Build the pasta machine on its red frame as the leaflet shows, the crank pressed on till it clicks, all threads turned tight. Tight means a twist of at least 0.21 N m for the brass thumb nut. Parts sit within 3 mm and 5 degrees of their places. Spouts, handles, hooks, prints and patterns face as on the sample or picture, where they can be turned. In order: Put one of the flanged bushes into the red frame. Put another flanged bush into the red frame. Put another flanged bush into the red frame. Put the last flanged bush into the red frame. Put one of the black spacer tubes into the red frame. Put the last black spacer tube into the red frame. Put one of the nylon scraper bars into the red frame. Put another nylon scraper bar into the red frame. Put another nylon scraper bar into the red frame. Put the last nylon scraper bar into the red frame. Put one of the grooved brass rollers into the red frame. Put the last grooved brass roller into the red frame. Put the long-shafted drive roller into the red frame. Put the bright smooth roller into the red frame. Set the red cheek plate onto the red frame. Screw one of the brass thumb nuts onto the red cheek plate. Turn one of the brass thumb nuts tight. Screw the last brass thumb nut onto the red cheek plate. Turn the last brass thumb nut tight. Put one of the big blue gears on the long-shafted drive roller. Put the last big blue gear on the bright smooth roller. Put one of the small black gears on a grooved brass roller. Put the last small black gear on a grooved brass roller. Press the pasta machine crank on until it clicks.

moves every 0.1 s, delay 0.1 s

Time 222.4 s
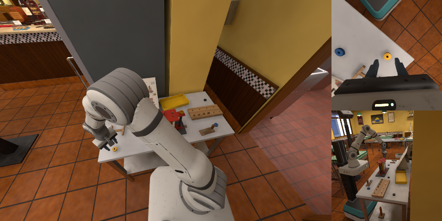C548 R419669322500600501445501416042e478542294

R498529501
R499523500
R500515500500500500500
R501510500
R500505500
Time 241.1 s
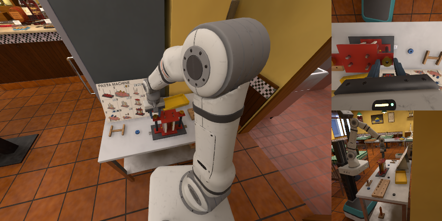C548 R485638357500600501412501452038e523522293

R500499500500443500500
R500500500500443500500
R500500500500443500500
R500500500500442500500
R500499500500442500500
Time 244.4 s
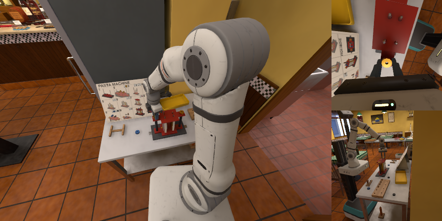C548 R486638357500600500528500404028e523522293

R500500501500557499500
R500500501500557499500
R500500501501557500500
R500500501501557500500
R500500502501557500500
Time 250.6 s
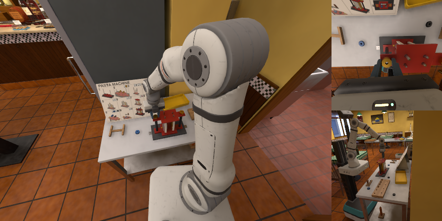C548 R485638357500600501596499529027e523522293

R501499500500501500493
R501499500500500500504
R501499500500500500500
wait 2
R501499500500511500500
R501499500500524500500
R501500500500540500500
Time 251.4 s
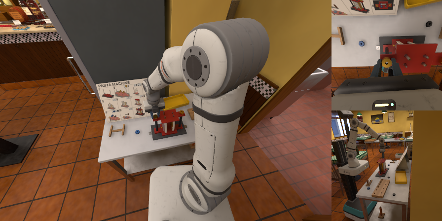C548 R485638357500600501598500521027e523522293

R501500500500551500500
R501500500500556500500
R500500500500557500500
R500500500500557500500
R500500500500558500500
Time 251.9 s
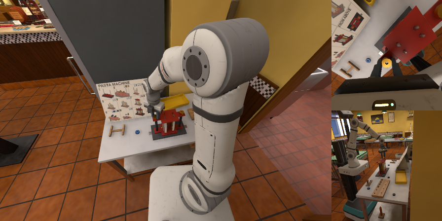C548 R486638357500600501583500445027e523522293

R500500500500558500500
R500500500500557500500
R500500501500557500500
R500500501500557500500
R500500501500558500500
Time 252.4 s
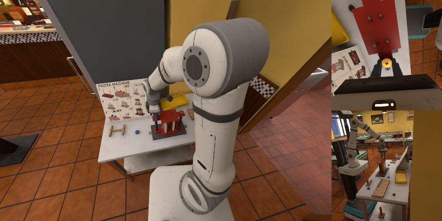C548 R486638357500600501489501401027e523522293

R500500501500558500500
R500500501500557500500
R500500502500557500500
R500500502500557500500
R500500502500558500500
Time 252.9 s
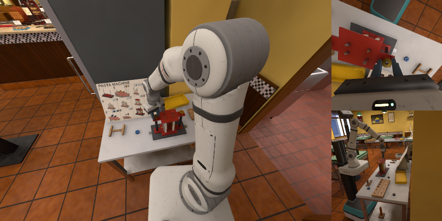C548 R486638357500600500416500446027e523522293

R500500502500558500500
R501500502500557500500
R501500502500557499500
R501500502500557499500
R501500502500558499500
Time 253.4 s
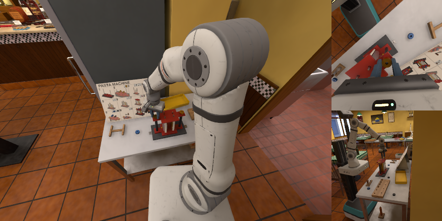C548 R485638357500600500409500542027e523522293

R501500502500558499500
R501500502500557499500
R501500501500557499500
R502500501500557500500
R502500501500557500500
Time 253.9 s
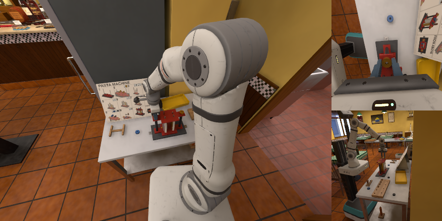C548 R485638357500600500496500600027e523522293

R502500501500557499500
R502500501500554499511
R501500501500537499500
R501500500500518499500
R501500500
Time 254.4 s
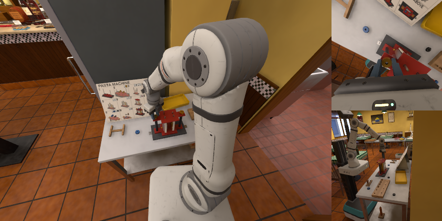C548 R485639357500600500568500573032e523522293

R500500500500501500500
hold
hold
hold
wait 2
R500500499500489500500
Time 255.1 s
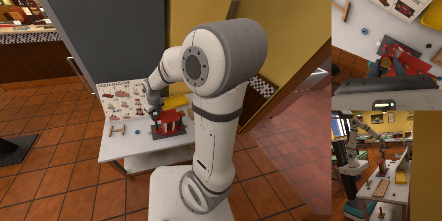C548 R485639357500600500572499570038e522523293

R500500499500476500500
R500499500500461500500
R500499500500450500500
R500500500500444500500
R500500500500443500500
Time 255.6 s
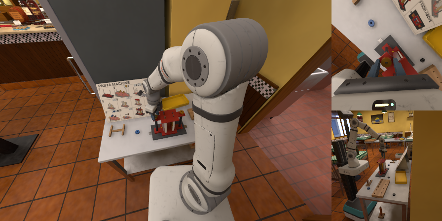C548 R485638357500600501521499598038e522522293

R500500500500443500500
R501500500500443500500
R501500500500443500500
R500500500500443500500
R500500500499442500500
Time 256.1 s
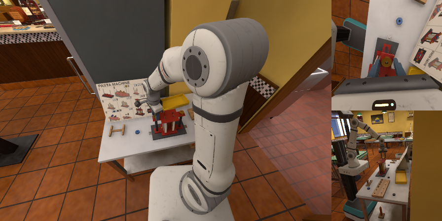C548 R486639357500600501437500578038e522522293

R500500500499442500500
R500499500500443500500
R500499500500443500500
R500500499500443500500
R500500500500443500500
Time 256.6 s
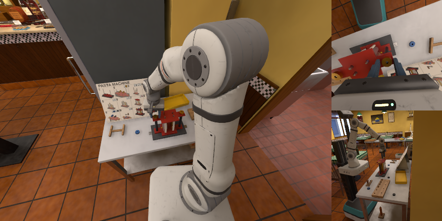C548 R486638357500600501402501480038e522522293

R500500500500443500500
R500499500500442500500
R500500500500442500500
R500500500500443500500
R500500500500443500500
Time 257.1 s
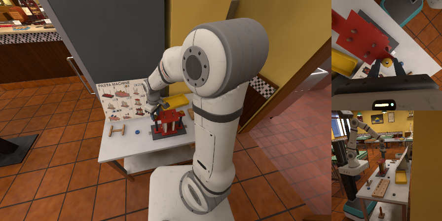C548 R486638357500600501464501407038e522522293

R500500500500443500500
R500500500500443500500
R500500500500443500500
R500500500500443500500
R500500500500443500500
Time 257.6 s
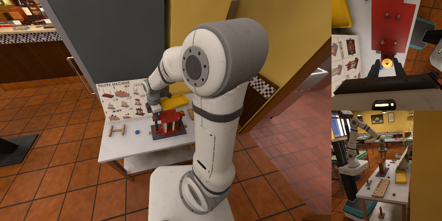C548 R486639357500600501558500419038e522522293

R500500500500442500500
R500499500500442500500
R500499500500443500500
R500500500500446500483
R500500500500463500500
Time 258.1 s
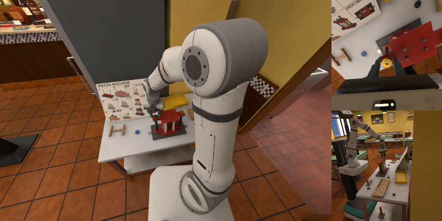C548 R485638357500600501600500495038e522522293

R500500500500483500500
R500500500500496500500
R501500500500499500500
hold
R501500500500500500492
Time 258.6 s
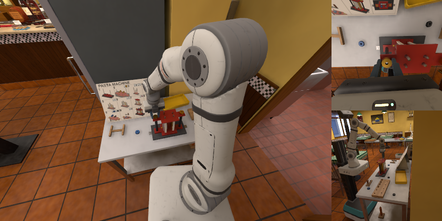C548 R485639357500600501596499529028e522522293

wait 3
R501500500500511500500
R501500500500524500500
R501500500500540500500
R501500500500550500504
R501500500500556500500
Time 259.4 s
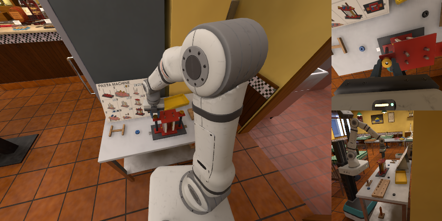C548 R485639357500600501600500500027e522522293

R500500500500557500500
R500500500500557500500
R500500500500557500500
R500500500500557500500
R500500500500557500500
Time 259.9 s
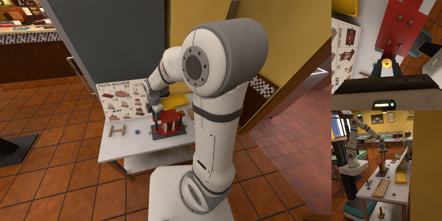C548 R486639357500600501547500412027e522522293

R500500501500557500500
R500500501500557500500
R500500501500557500500
R500500501500557500500
R500500501500557500500
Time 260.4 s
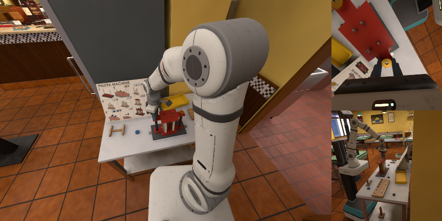C548 R486639357500600501452501412027e523522293

R500500502500557500500
R500500502500557500500
R500500502500557500500
R500500502500557500500
R500500502500557500500
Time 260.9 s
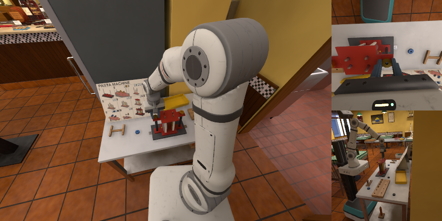C548 R486639357500600500402500482027e523522293

R501500502500557499500
R501500502500555499500
R501500502500546500500
R501500502500534500500
R501500502500519499500
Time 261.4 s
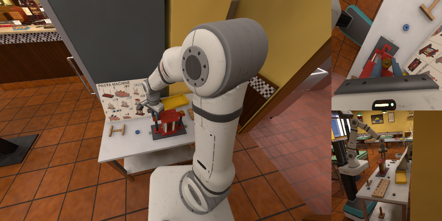C548 R485639357500600500427500568027e523522294

hold
hold
hold
R502500502500506500500
R502500502500512500500
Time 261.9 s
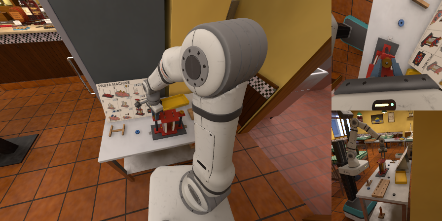C548 R485639357500600500440500580027e522523294

R502500502500515500500
R502500502501514499500
R502500502500509499500
hold
hold
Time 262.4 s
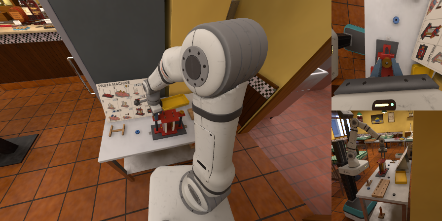C548 R485639357500600500458500591027e522523294

R502500501500506500500
R502500501500512500500
R502500501500516500500
R502500501500515499500
R502500501500510499500
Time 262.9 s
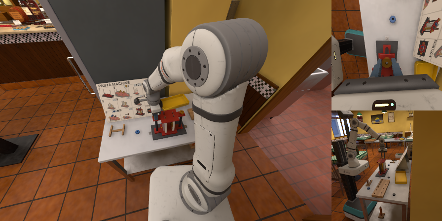C548 R485639357500600500470500596027e523522294

hold
hold
R502500501501507500500
R502500501501513500500
R502500501500516499500
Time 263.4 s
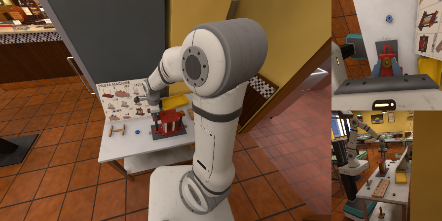C548 R485639357500600500484499599027e523522293

R502500501500515499500
R502500501500510499500
R501500501500505500500
R501500501
hold
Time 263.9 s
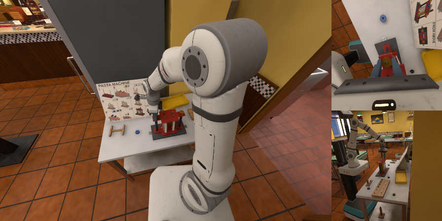C548 R485639357500600500500500600027e522523294

hold
R501500501500501500510
hold
hold
hold
R500494500
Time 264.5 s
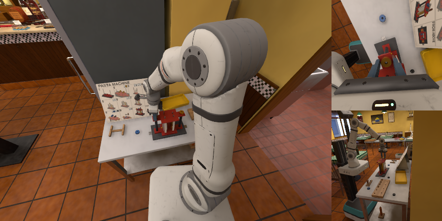C548 R486639357500600500501500600037e522523294

R500485500
R497481499500498500512
R493486499500495500500
R486496499500490500500
R480505499500485500500
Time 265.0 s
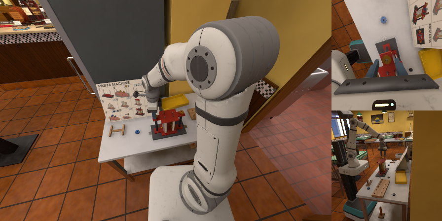C548 R484633357500600500498500600049e523522291

R475511498500482500500
R473513499500481500500
R473513499500480500500
R474513498500480500500
R474513498500480501500
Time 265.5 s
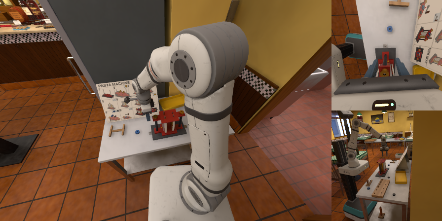C548 R472638356501600500468500595049e517524295

R473513498500481501500
R473513499500481500500
R474513498500480500500
R475516498500481500500
R476522498500483501500
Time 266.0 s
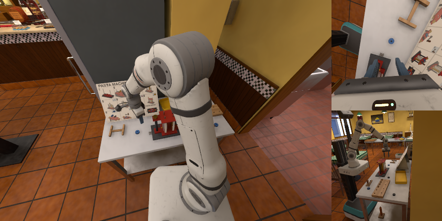C548 R458645355501600501435500576049e506529301

R480532499500486501500
R487540500500490500500
R494539500500495500500
R498530499500498500500
R500517499
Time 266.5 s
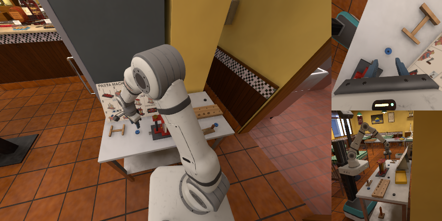C548 R450662354500600500422500563049e496537308

R500507500
hold
hold
hold
hold
R499508500500500500492
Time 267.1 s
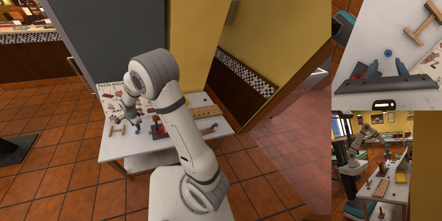C548 R450665354500600500422500563049e495538309

R497517501
R495527501
R495531502
R498528501
R499522500
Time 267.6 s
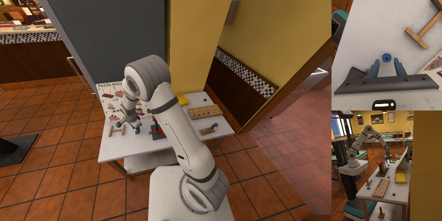C548 R449677355501600500422500563041e489545315

R500515500
R500510499
R500505500
hold
hold
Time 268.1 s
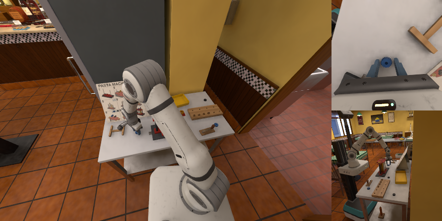C548 R448682355500600500422500563041e487548317

R500499500500500500478
hold
hold
hold
hold
hold
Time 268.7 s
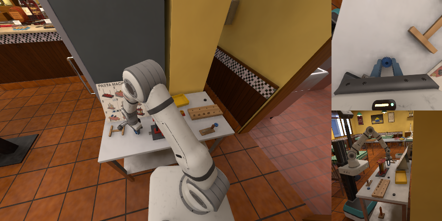C548 R448682355500600500422500563027e487548316

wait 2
R501488500
R502475500500499500500
R507459501500496501500
R513451502500493500500
R522447504500489500500
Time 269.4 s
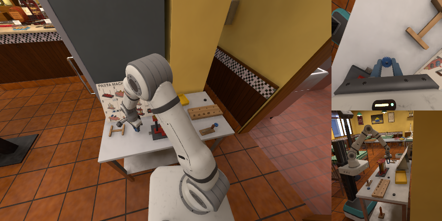C548 R450671355500600501420499560027e492543313

R528449504500486500500
R531451505500484500500
R532451505500483499500
R533452506500482499500
R535454505500481499500
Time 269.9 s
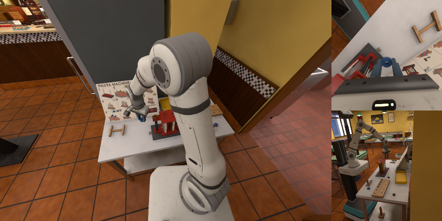C548 R466643358500600501406499534027e512527300

R537458506500481500500
R538462506500480500500
R538467507499480500500
R538471507500480499500
R537475506500481499500
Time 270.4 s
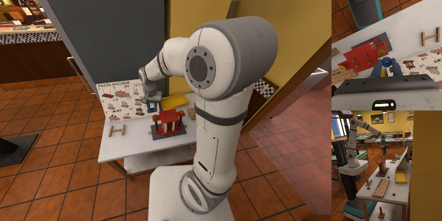C548 R484625361499600500400499504027e523522291

R535479505500481499500
R529486505500484500500
R522494504500488500500
R512505502500494499500
R505512501500497499500
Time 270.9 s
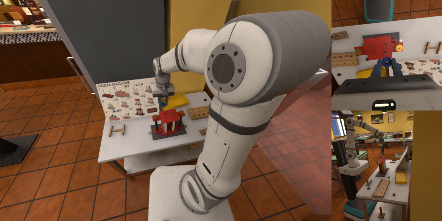C548 R499619364500600500403500477027e530520286

R501511501
hold
hold
R500500499
hold
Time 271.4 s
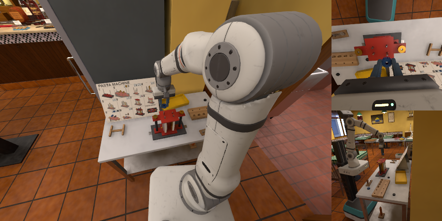C548 R499621364500600500403500476027e530520287

hold
hold
R499511499
R499522499
R499528499
R500524499
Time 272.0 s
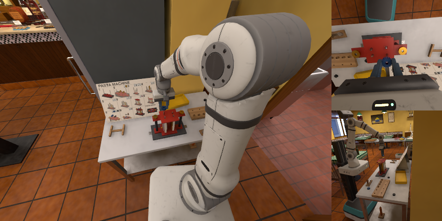C548 R499627363500600500403500476027e529520289

R500518499
R500512500
R500507500
hold
hold
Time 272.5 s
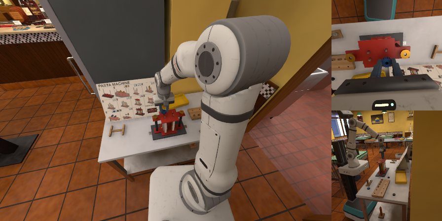C548 R499634363500600500403500476027e527522293

hold
R500506500
R500510500
R500513500
R500512500500501500510
hold
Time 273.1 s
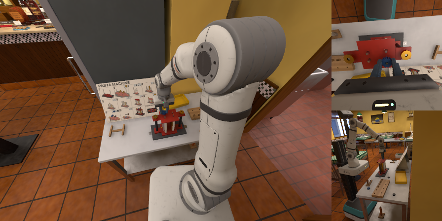C548 R499636363500600500403500476027e527522294

R500504500500500500500
hold
R500498500
R500494500
R500490500
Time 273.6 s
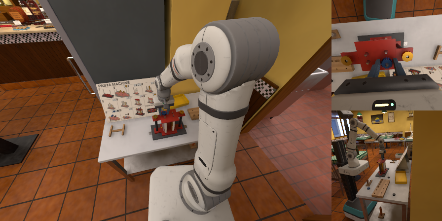C548 R499638363500600501403500476037e527522295

R500489500
R500490500
hold
hold
hold
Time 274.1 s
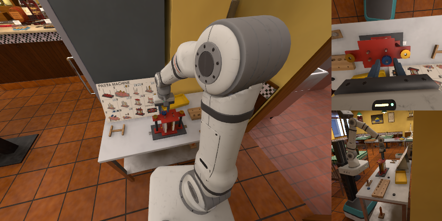C548 R499634363500600501403500476037e528522293

R500500500500500500477
hold
hold
hold
hold
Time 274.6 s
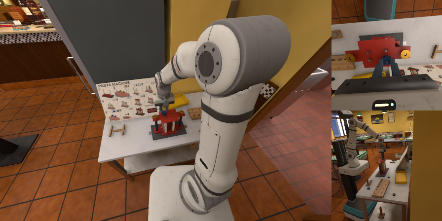C548 R499634363500600501403500476014e528522292

hold
R500503500
R500509500
R500513500
R500514500
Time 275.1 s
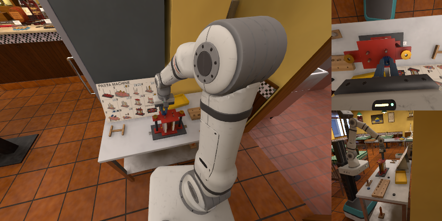C548 R499636363500600501403500476014e527522294

R500512500
R500509500
hold
hold
R500503500
R500497500
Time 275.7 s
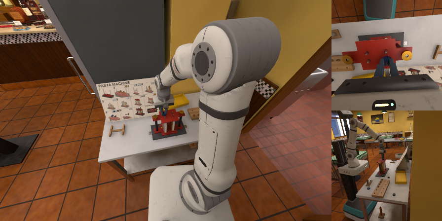C548 R499637364500600501403500476014e527522295

R500494500
R500492500
R500493500
R500492500
R500485500
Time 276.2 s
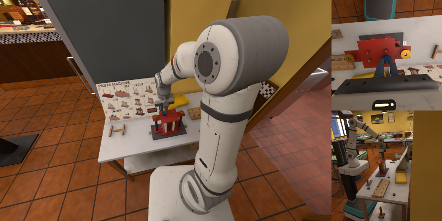C548 R499634363500600501403500476014e527522293

R503477500500500500535
R513476501
R526481502
R541488504
R552495504
